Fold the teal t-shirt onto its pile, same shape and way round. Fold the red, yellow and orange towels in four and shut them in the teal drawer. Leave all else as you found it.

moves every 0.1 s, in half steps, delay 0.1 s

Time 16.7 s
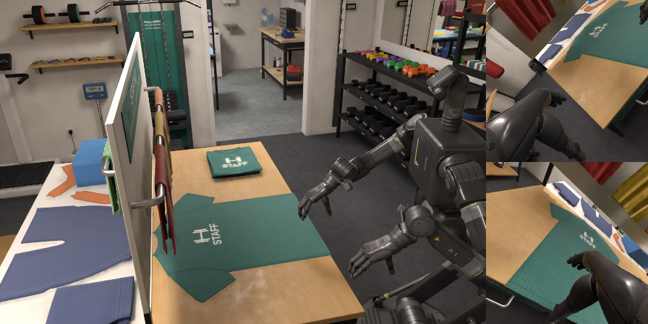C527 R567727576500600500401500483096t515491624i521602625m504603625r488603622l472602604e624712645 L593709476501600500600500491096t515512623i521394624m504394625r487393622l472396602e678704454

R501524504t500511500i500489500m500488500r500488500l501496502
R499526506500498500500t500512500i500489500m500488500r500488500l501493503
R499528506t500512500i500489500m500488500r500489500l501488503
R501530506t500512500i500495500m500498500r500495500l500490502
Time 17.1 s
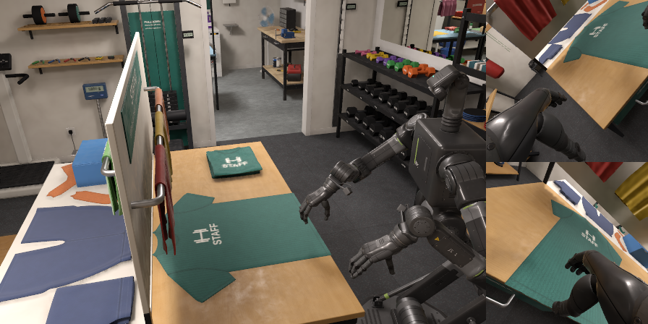C527 R567732577500600500402500482067t515506624i521587626m504587625r488587622l472595607e626714647 L593709476501600500600500491096t515512623i521394624m504394625r487393622l472396602e678704454

R501532506t500501500i500499500m500499500l500498500
R501530506t500499500i500499500m500499500r500498500l500497500
R501532506t501514498i500490499m500493499
R501530506500498500500t500501500i500498500m500498500l500498500
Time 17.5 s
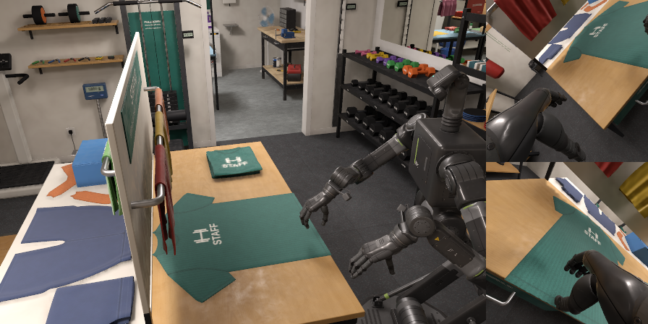C527 R567739578500600500402500482055t515513624i521582626m504583625r488582622l473586609e629716648 L593709476501600500600500491096t515512623i521394624m504394625r487393622l472396602e678704454

R501530506t500508500i500496500m500497500l500498500
R501528506t499493500i500504500m500501500
R501524504t500496500i500502500
R499520504m500501500
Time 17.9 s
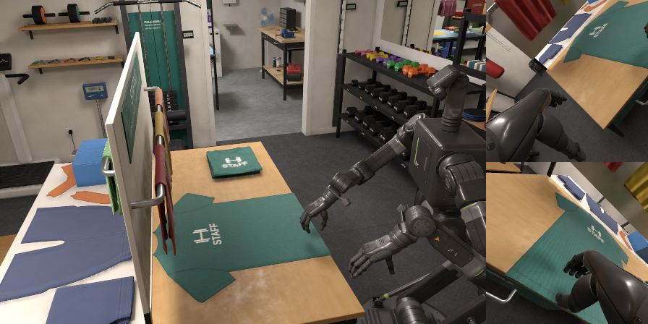C527 R568745579500600500402500481044t515520624i521577625m504579625r488580622l473582609e631718649 L593709476501600500600500491096t515512623i521394624m504394625r487393622l472396602e678704454

R499518504
R501516504t500499500e501500506
R501510504
hold
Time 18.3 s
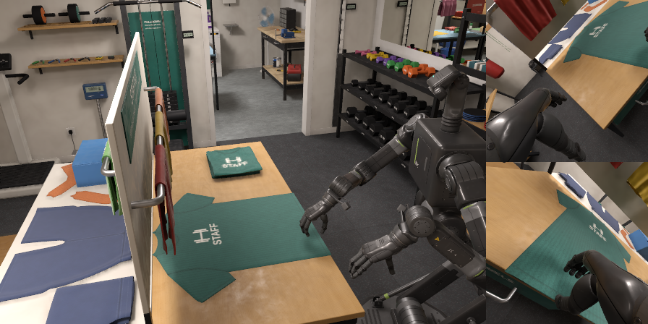C527 R568750579500600500402500481050t515515624i521579625m504579625r488580622l473582609e633719650 L593709476501600500600500491096t515512623i521394624m504394625r487393622l472396602e678704454

hold
hold
R500502500
R500506500
R500510502
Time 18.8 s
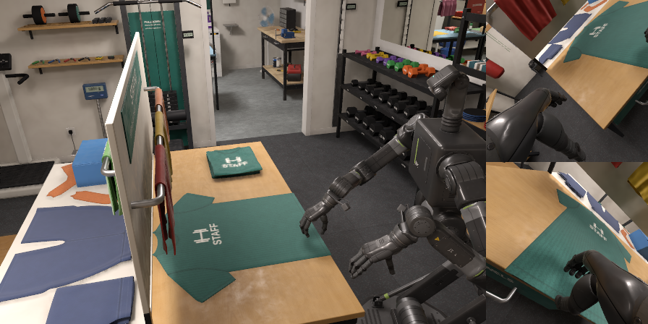C527 R567751579500600500402500481050t515515624i521579625m504579625r488580622l473582609e633719650 L593709476500600500600500491096t515512623i521394624m504394625r487393622l472396602e678704454

R499510502
R499512502
R500512500
R500510500
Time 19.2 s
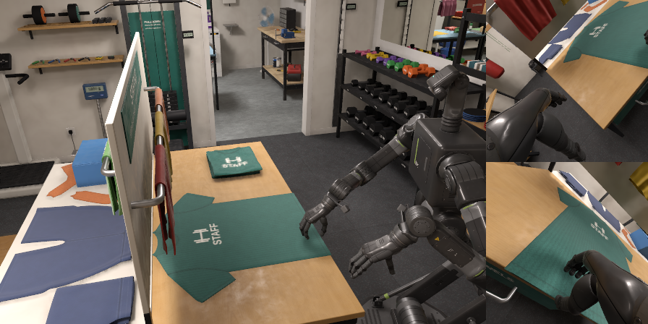C527 R567753579500600500402500481050t515515624i521579625m504579625r488580622l473582609e633719650 L593709476500600500600500491096t515512623i521394624m504394625r487393622l472396602e678704454

R499508502
hold
hold
hold
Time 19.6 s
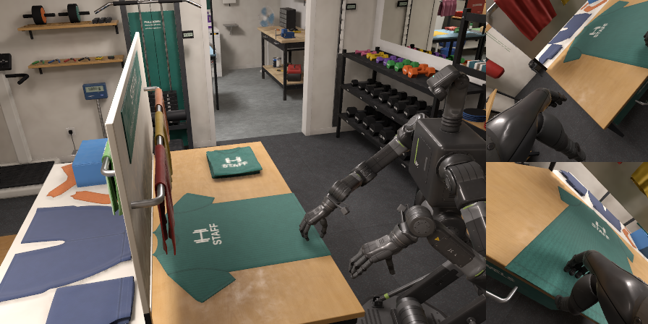C527 R567755579500600500402500481050t515515624i521579625m504579625r488580622l473582609e634720650 L593709476500600500600500491096t515512623i521394624m504394625r487393622l472396602e678704454

R500500502
R500502502
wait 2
Rt500503500i500497500m500498500r500497500l500498500
Rt500505500i500495500m500495500r500495500l500496500
Rr500495500
Rt500504500i500495500m500495500r500495500l500496500
Rt500504500i500495500m500495500r500495500l500496500
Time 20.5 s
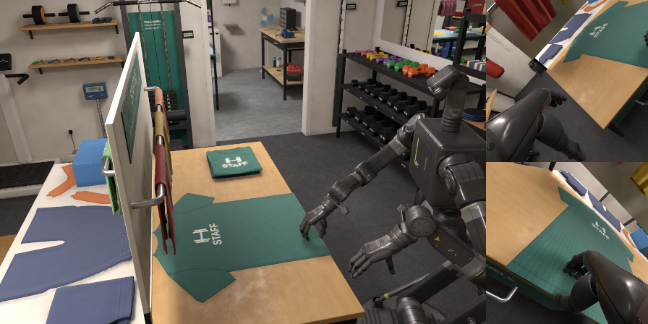C527 R567755579500600500402500481044t515518624i521576625m504576625r488576622l473578609e634720650 L593709476500600500600500491096t515512623i521394624m504394625r487393622l472396602e678704454

Ri500495500r500495500l500496500
Rt500504500i500495500m500495500r500495500l500496500
Rt500504500i500494500m500495500r500495500l500496500
Rt500504500i500494500m500495500r500495500l500496500
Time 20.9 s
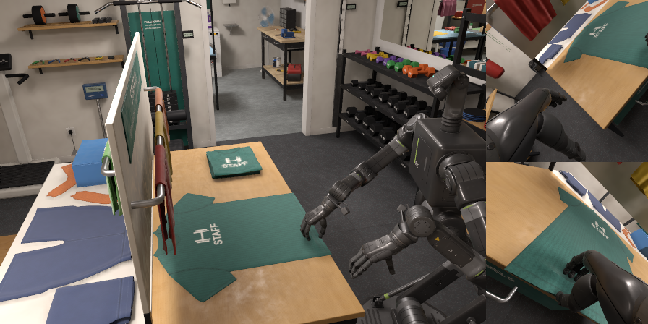C527 R567755579500600500402500481036t515521624i521572626m504572625r488570622l473574609e634720650 L593709476500600500600500491096t515512623i521394624m504394625r487393622l472396602e678704454

Rt500504500i500494500m500495500r500495500l500495500
Rt500504500i500493499m500495500r500495500l500495500
Rt500504500i500493499m500495500r500495500l500495500
Rt500505500i500493500m500495500r500495500l500495500
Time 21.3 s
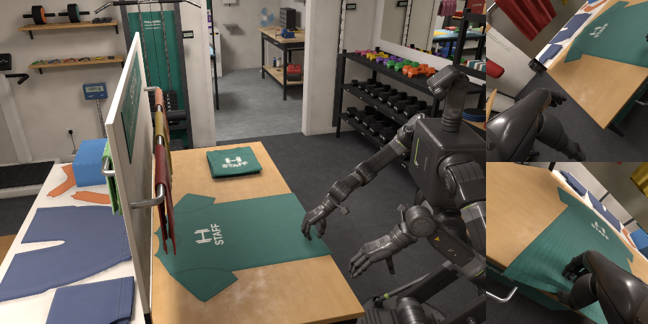C527 R567755579500600500402500481026t515525624i521566626m504566625r488563622l472568609e634720650 L593709476500600500600500491096t515512623i521394624m504394625r487393622l472396602e678704454

Rt500505500i500495500m500495500r500495500l500495500
Rt500505500i500494500m500495500r500495500l500494500
Rt500505500i500493500m500495500r500495500l500494500
Rt500505500i500493500m500495500r500494500l500494500
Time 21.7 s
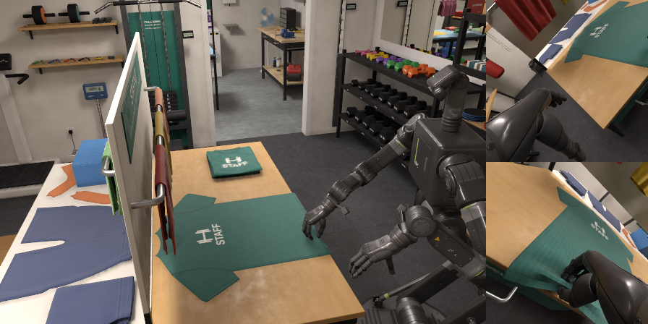C527 R567755579500600500402500481015t515531624i521560626m504560625r488557622l472562609e634720650 L593709476500600500600500491096t515512623i521394624m504394625r487393622l472396602e678704454

Rt500505500i500492499m500494500r500494500l500494500
Rt500506500i500491499m500494500r500494500l500494500
Rt500507500i500491498m500494500r500495500l500494500
Rt500508499m500494499l501495500
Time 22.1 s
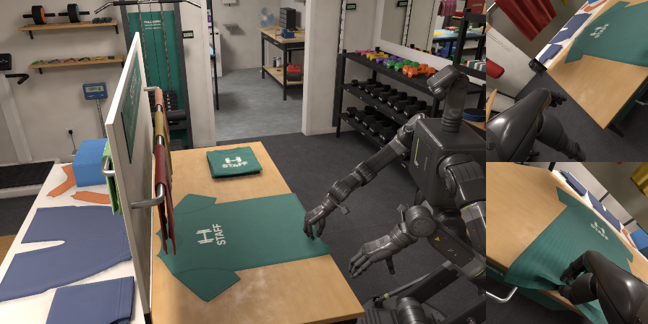C527 R567755579500600500402500481005t515534625i521554626m504554626r488550622l472554610e634720650 L593709476500600500600500491096t515512623i521394624m504394625r487393622l472396602e678704454

Rt500504499m500493499
Rt502521493i498489496m500494497
Rt504537483i497481491m501490494
Rt507548472i497475487m501487492
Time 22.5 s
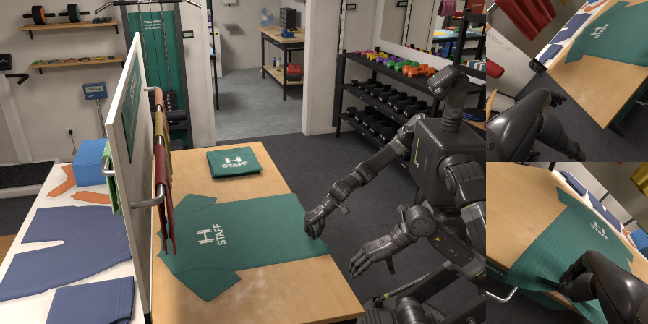C527 R567755579500600500402500481000t515535626i521550626m504550626r488547622l473549610e634720650 L593709476500600500600500491096t515512623i521394624m504394625r487393622l472396602e678704454

hold
hold
hold
Ri497474486
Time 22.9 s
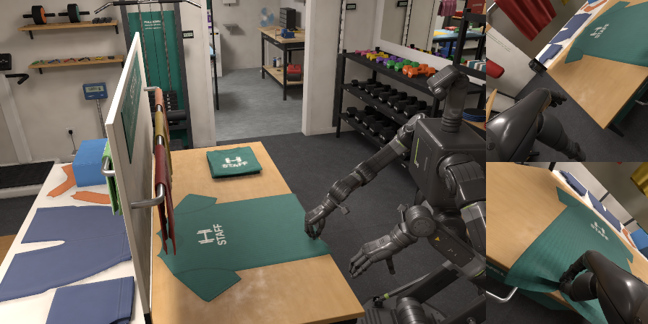C527 R567755579500600500402500481000t515538625i521551626m508550626r488547622l473549610e634720650 L593709476500600500600500491096t515512623i521394624m504394625r487393622l472396602e678704454

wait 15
R500496500
R498488500
R496480501
R496474501
R496470501
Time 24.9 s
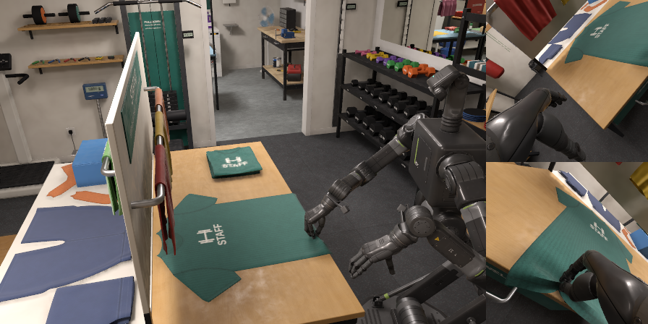C527 R567753579500600500402500481000t515538625i521551626m508550626r488547622l473549610e633719650 L593709476501600500600500491096t515512623i521394624m504394625r487393622l472396602e678704454

R496468501
R495468503
R491466504
R489466505
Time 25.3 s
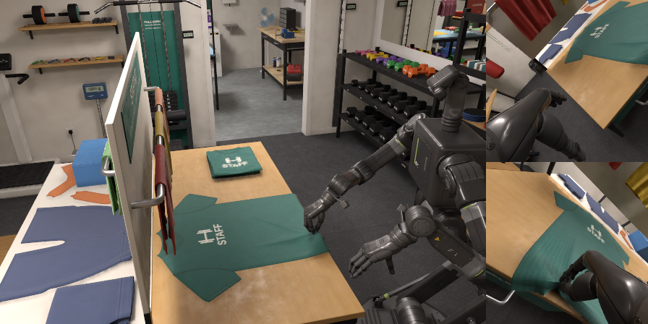C527 R566747579500600500402500481000t515538625i521551626m508550626r488547622l473549610e631718649 L593709476500600500600500491096t515512623i521394624m504394625r487393622l472396602e678704454

R488466503
R489466505
R487466505
R487470505
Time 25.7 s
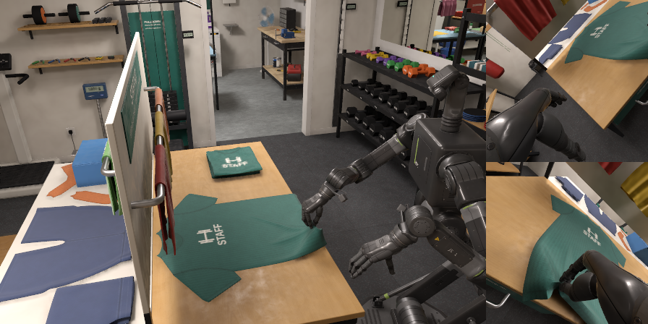C527 R564740580500600500402500481000t515538625i521551626m508550626r488547622l473549610e628715649 L593709476501600500600500491096t515512623i521394624m504394625r487393622l472396602e678704454

R485470506
R487474505
R487476505
R487480507
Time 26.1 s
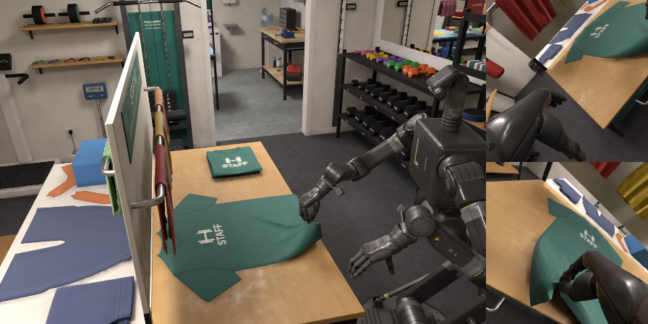C527 R561734580500600500402500481000t515538625i521551626m508550626r488547622l473549610e625712648 L593709476501600500600500491096t515512623i521394624m504394625r487393622l472396602e678704454

R491484506
R495490503
hold
hold
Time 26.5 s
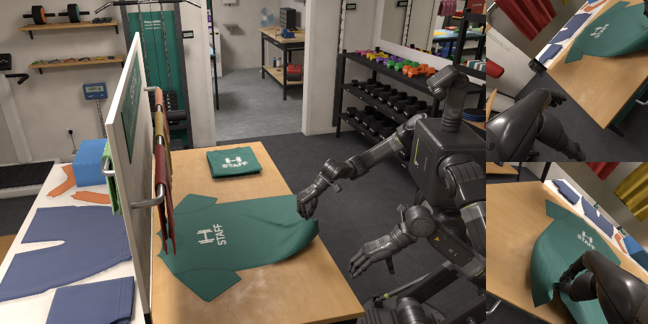C527 R559731581500600500402500481000t515538625i521551626m508550626r488547622l473549610e623711648 L593709476501600500600500491096t515512623i521394624m504394625r487393622l472396602e678704454

hold
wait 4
R495488505500498500500e491488504
R489476507
R486466510500496500500
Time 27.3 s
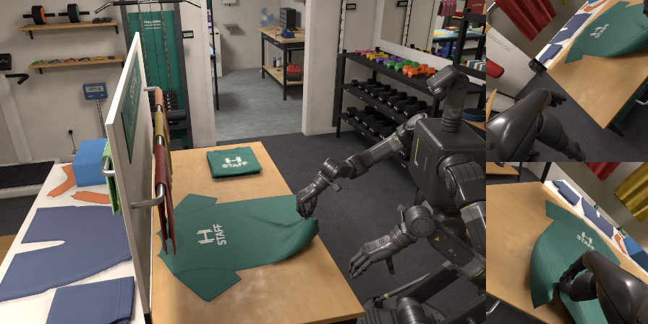C527 R558729582500600500402500480000t515538625i521551626m508550626r488547622l473549610e623710648 L593709476501600500600500491096t515512623i521394624m504394625r487393622l472396602e678704454

R484464510500496498500
R480462513500496498500
R479460513500496500500
R477460516500496500500
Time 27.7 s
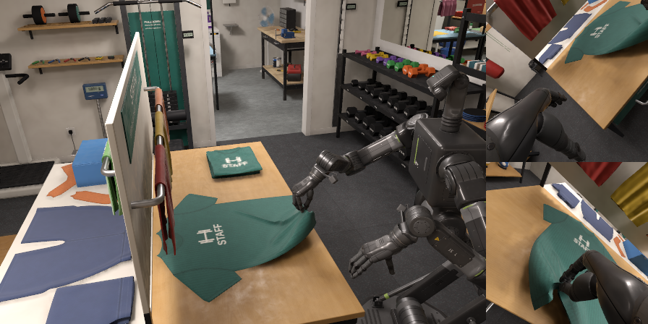C527 R554722583501600500403501478000t515538625i521551626m508550626r488547622l473549610e619705649 L593709476501600500600500491096t515512623i521394624m504394625r487393622l472396602e678704454

R474460521500494500500
R473464523500494500500
R471466525498494500500
R470472528498492500500
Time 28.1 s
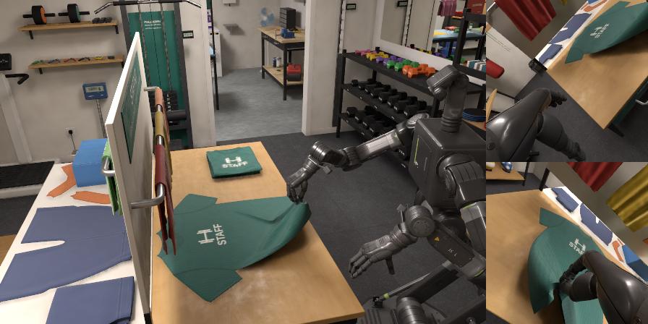C527 R548714587501600500404501474000t515538625i521551626m508550626r488547622l473549610e616700650 L593709476501600500600500491096t515512623i521394624m504394625r487393622l472396602e678704454

R469472532500492502500
R467474535500490502500
R466476537500490500500
R467478541500490500500
